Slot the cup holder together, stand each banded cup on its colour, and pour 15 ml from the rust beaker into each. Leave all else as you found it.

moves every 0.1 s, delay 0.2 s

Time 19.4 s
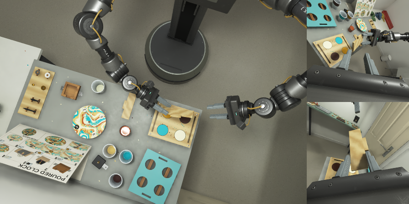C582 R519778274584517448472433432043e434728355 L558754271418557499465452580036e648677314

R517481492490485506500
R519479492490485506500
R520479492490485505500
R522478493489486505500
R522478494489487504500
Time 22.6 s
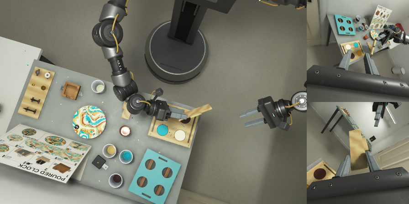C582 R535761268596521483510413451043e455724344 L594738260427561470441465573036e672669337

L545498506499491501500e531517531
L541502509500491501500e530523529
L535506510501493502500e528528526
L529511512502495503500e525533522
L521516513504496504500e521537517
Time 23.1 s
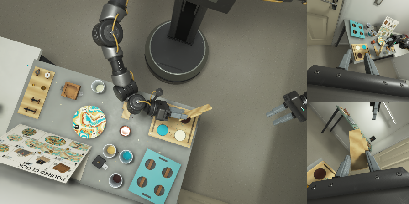C582 R535761268596521483510413451043e455724344 L616736262432560457430466563036e686676351

L512518513504498505500e518540513
L502519512504501505500e513541506
L493520513504503504500e508541500
L484519513504505504500e504541495
L477516512504507504500e500541489
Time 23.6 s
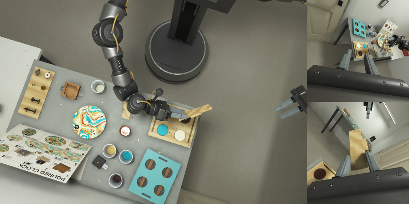C582 R535761268596521483510413451043e455724344 L626744268430556457430457557036e697696359

L472514512503509503500
L469511512503510502500e493534483
L467508512502510502500e491528480
L466503511501511501500e488522478
L467503512501512500500e486519476
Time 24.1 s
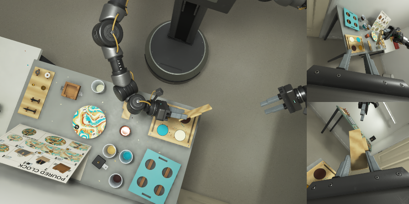C582 R535761268596521483510413451043e455724344 L614752275421554470441449563036e696716353

L468500511500512499500e485514477
L470499511499511499500
L474498510499510498500
L478498510499509498500
L481497508499508498500e488501484
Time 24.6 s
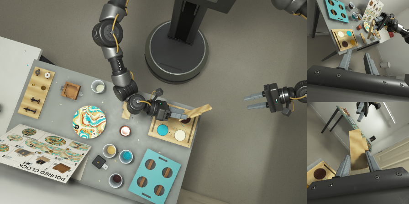C582 R535761268596521483510413451043e455724344 L597753280417554487455448573036e689725341

L484497507499507499500
L488497506499505499500
L492498504499504499500
L495499502
hold
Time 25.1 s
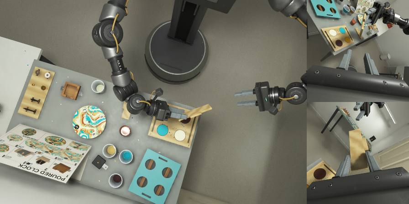C582 R535761268596521483510413451043e455724344 L587752284417556497464451579036e683727334

L500500501
hold
hold
hold
L480496489
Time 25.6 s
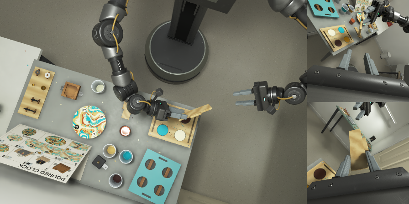C582 R535761268596521483510413451043e455724344 L586752285418557499465452580036e682727332

L461492478501500500500
L450491471
L450493472
L450501479500500499500
L452510487
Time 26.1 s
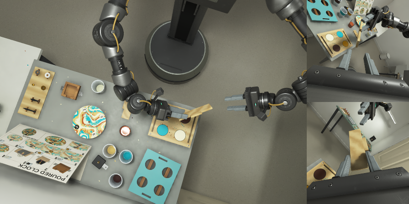C582 R535761268596521483510413451043e455724344 L574749277418557499466451580036e670730321

L454520493
L457526497
L468523500
L481514500
L492506501
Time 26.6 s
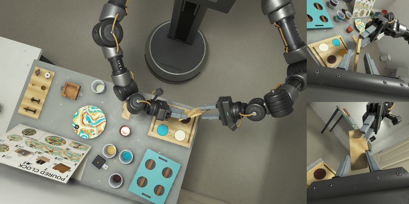C582 R535761268596521483510413451043e455724344 L547757270418557500466451580036e647736308

hold
R501499501
L501499500500500500464
hold
hold
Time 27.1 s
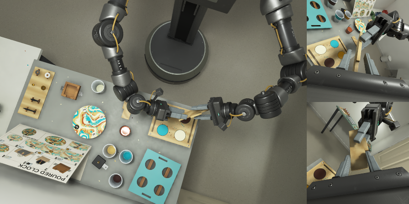C582 R535761268596521483510413452043e455724344 L543760270418557499465451580036e646737307

hold
hold
hold
hold
hold
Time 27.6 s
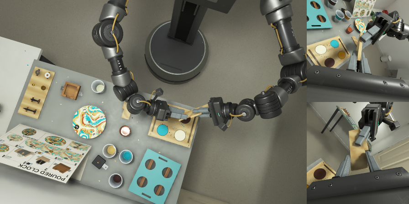C582 R535761268596521483510413451043e455724344 L544760270418557499465451580007e646737307

R500500500500500500521
hold
hold
hold
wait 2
R487499500
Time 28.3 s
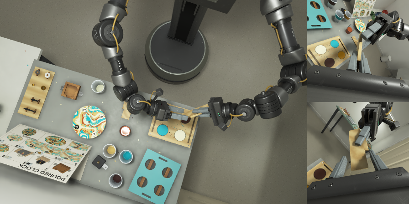C582 R535761268596521483510413451064e455724344 L544760270418557500465451580007e646737307

R465497498
R454497497501503498500 L495509501498497499500
R461500500504508496500 L487525503494491496500
R473502504507513495500 L481537506492486493500
R482502505508516494500 L477541509491484493500
R485505506508517494500 L474543511491483493500
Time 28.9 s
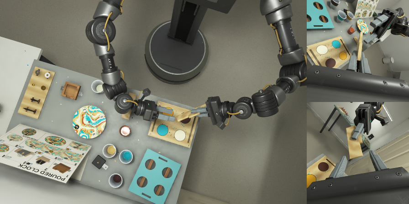C582 R518760267595518476503415448064e442723349 L540767270421560490457457579007e645742308

R485506506508517494500 L472544511492483493500
R484508507508517493500 L469544510492483493500
R483510507508516493500 L468544508492483494500
R483511508508516493500 L468543505492483494500
R483511508508517493500 L469541501492483493500e454527508
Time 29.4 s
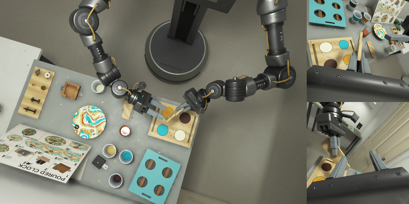C582 R510763271586513450476425439064e428722358 L526789275437566459430475567007e629758310

R483512509508517493500 L471539497492482493500e453520507
R482513509508517494500 L472538493493482493500e452511505
R481515509509517494500 L474537487493482494500
R481516510509516493500 L476532480493483494500
R482518511508516493500 L483530481494486495500
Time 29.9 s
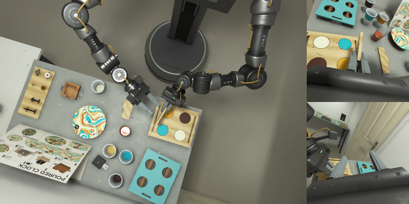C582 R502769274570513430451437440064e421726365 L512809275459565436412490547007e609767313

R482518510508517493500 L491528488496492497500
R482518511508517493500 L498521495
R483518511508517493500e495512509 L501509498
R484520512508517493500
R483522512508516493500
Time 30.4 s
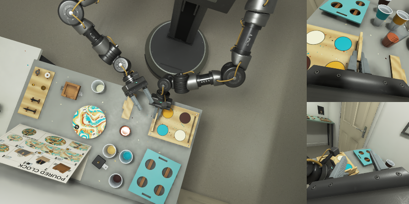C582 R490779280546518413425455451064e415734373 L504824268477561425404500529007e590766315

R482522511508516493500
R482522512508517493500 L499500500
R485522512508517493500
R486523512509517493500
R487523512509517493500
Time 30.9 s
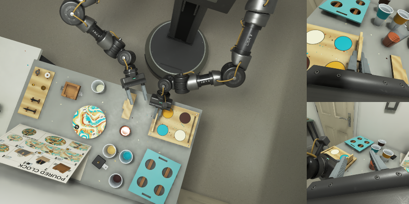C582 R482790286524526406410471469064e415741376 L504824268477562425404500529007e590766315

R487523512508516493500
R488523512508516493500e507514500
R489524512508517493500e507513500
R490523511508517493500
R492524511508517493500
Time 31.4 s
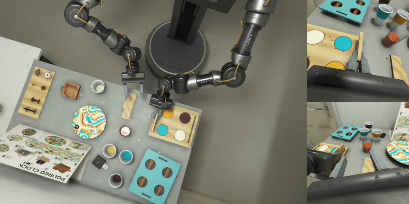C582 R475802292500539408401486494064e417749378 L504824268477562425404500529007e590766315

R494523511508517493500
R495523511509517493500
R496517509507513494500
R498508505503506497500
hold
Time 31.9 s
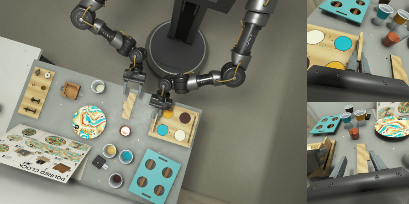C582 R471815298477556420404499527064e422762382 L504824268477562425404500529007e590766315

hold
hold
L501501500
L501502501
L501503501
L500503500
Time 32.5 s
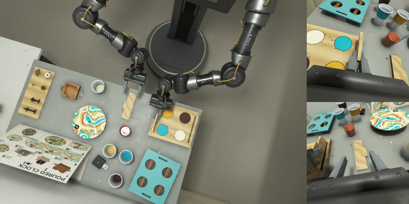C582 R471816299476557421404500529064e422763382 L504825268477562425404500529007e590766315

R500500500 L500503500
L500503500
L500502499
L499501497
L499501497499500500500
